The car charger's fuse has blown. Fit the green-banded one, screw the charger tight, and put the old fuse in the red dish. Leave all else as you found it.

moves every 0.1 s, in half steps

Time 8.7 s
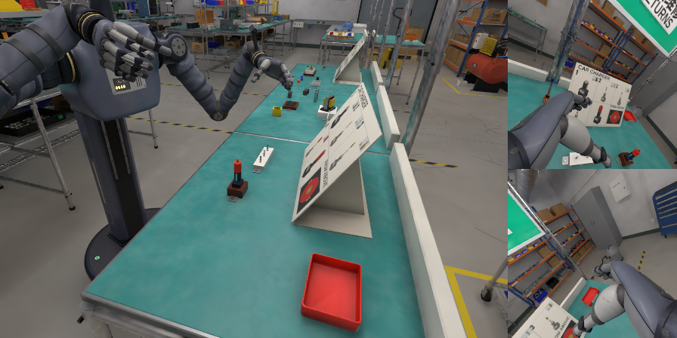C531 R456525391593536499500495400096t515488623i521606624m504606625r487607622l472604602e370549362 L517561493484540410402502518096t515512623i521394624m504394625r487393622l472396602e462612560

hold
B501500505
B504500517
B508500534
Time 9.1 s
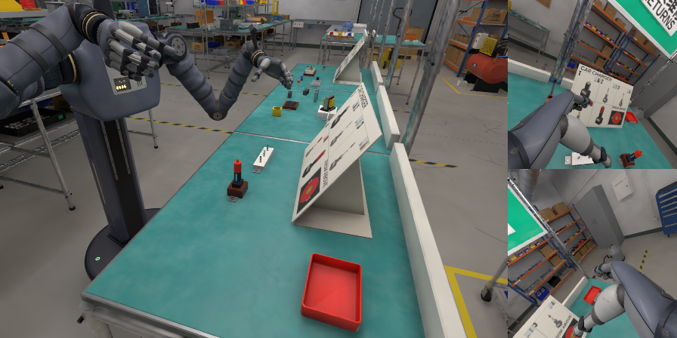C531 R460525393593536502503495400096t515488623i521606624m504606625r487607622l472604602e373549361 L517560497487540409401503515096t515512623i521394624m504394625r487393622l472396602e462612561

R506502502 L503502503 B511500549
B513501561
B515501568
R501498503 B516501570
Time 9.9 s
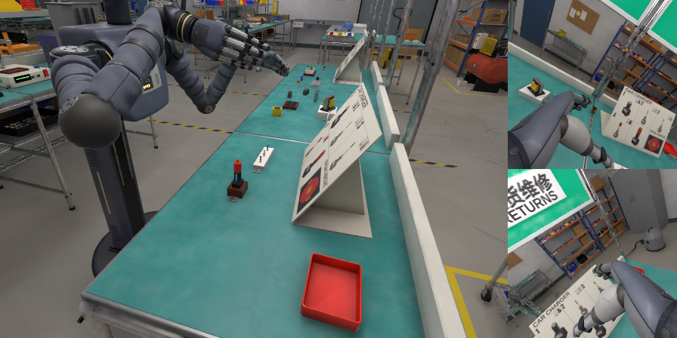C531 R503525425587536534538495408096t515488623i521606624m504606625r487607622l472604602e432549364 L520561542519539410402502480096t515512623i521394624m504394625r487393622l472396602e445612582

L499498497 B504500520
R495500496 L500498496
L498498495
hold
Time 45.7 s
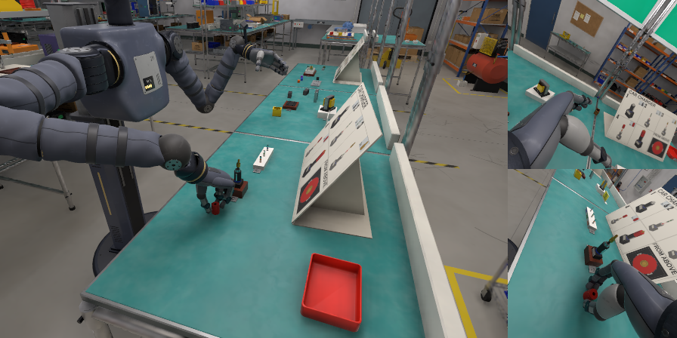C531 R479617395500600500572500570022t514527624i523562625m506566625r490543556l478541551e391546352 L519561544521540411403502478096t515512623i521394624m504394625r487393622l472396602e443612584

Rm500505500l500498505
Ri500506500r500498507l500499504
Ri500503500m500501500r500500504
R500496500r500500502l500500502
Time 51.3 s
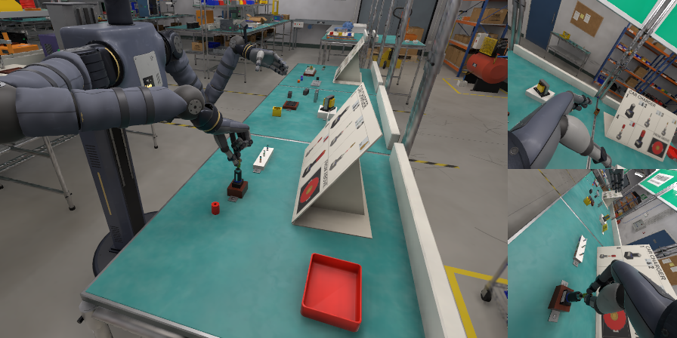C531 R492595418532595491550491586000t515539624i517550625m506544573r490540565l479539559e404542353 L519561544521540411403502478096t515512623i521394624m504394625r487393622l472396602e443612584

R500492500i500497499m500500497r500500497
R500476500m500500497r500500497l500501498
R496468520500494500500t500506499i500499500m500500498r500501499l500501499
R487478551500486500500t500504500i500501501m500500501r500501501l500500501
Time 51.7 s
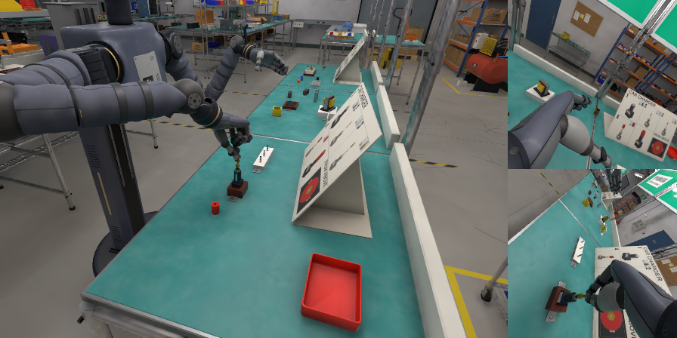C531 R492592418532594491550491586000t515540625i517549625m506544570r490540562l479539556e404541353 L519561544521540411403502478096t515512623i521394624m504394625r487393622l472396602e443612584

R480498576500480500500m500500503r500500502
R478518591500476500500t501507498i501496499m500500502
R479544583500472500500t501507498i500496499
R484574561500472500500e551518513
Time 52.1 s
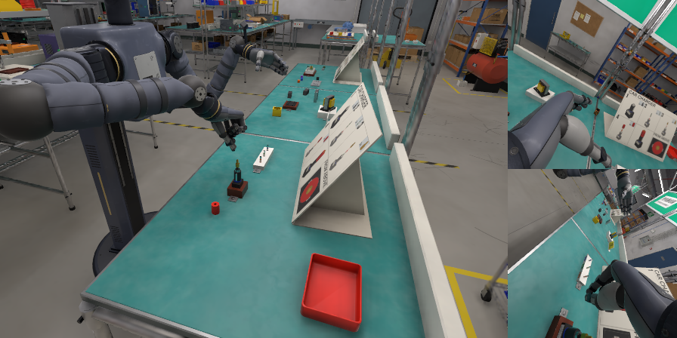C531 R488595437533594497533491594000t514541625i517551626m506544572r490540564l479539558e414542355 L519561544521540411403502478096t515512623i521394624m504394625r487393622l472396602e443612584

R490582537502478501500t501507498i500495498m500500499r500501499l500500499e537520510
R492568523502484501500t501506498i500496499
R494544513500490500500t501505498i500497499
R498518506t501502499i500501500m500500501r500500501l500500501
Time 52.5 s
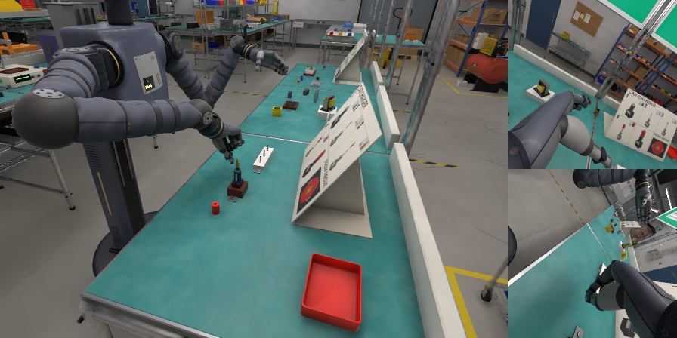C531 R486608443532595502521491597000t514540625i517551625m506544571r491541563l479539557e420546357 L519561544521540411403502478096t515512623i521394624m504394625r487393622l472396602e443612584

Rt501504499i500499500
Rt501504499
Rt501505498i501498499m500500501r499500501l501500501
Rt501506498i501496499m500500499r499500500l501500500
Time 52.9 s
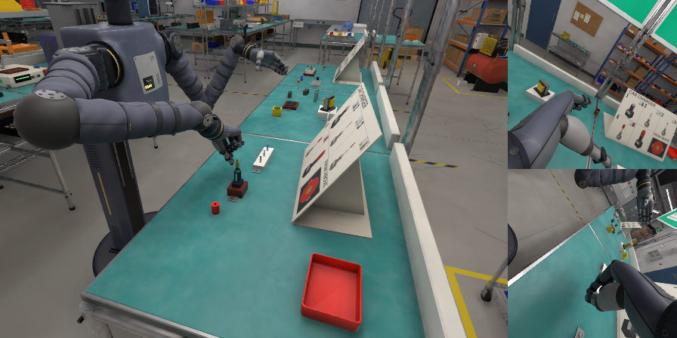C531 R486609443532595502521491597000t514541625i517552626m506544572r490541564l479539558e420546357 L519561544521540411403502478096t515512623i521394624m504394625r487393622l472396602e443612584

Rt501506498i501495498m500500498r500500498l500501499
R501492498i501496499r500500498l500500499
R501472492500504500500t501500499i500501499m500499500r500500499
R505448485501512498500t501493500i499508500m500500503r500500502l500500501
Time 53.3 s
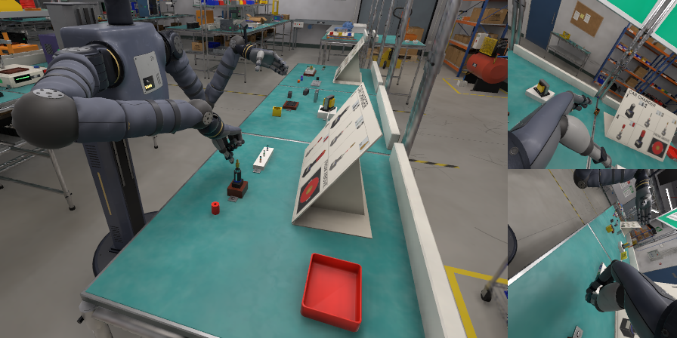C531 R486608442532595501521491597000t514541624i517552626m506544571r490541563l479539557e420545357 L519561544521540411403502478096t515512623i521394624m504394625r487393622l472396602e443612584

R505424478500518500500t500489500i498511500l500500502
R507416468500520500500t500491500m500500503r500500502
R512426448500522500500t500495500i499506500m500500501r500500502
R516446428500524500500
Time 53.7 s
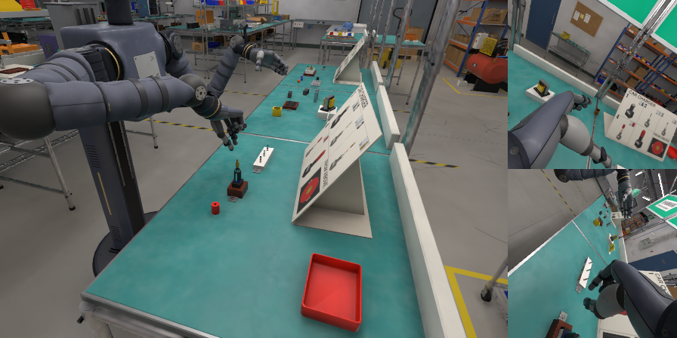C531 R488591435533594497536491593007t514531624i516563626m506543574r490541565l478539559e412541355 L519561544521539411403502478096t515512623i521394624m504394625r487393622l472396602e443612584

R520472413500522500500
R520498419500520500500e456500492
R513520445500516500500
R507528473500510500500
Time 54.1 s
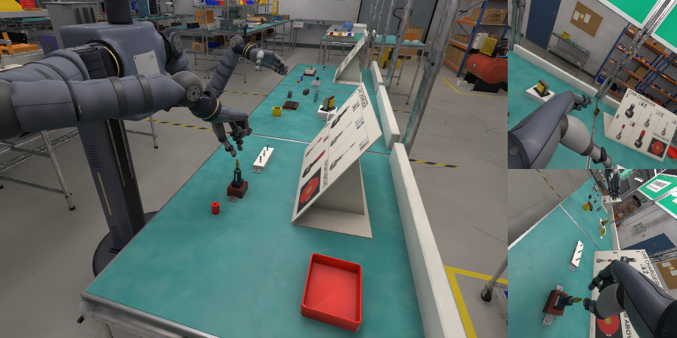C531 R492589419532594492549490587007t515531624i516563626m506544574r490541566l478539559e403541353 L519561544521540411403503478096t515512623i521394624m504394625r487393622l472396602e443612584

R502518490t501501500
hold
R500500500t500501500
hold
R500504500
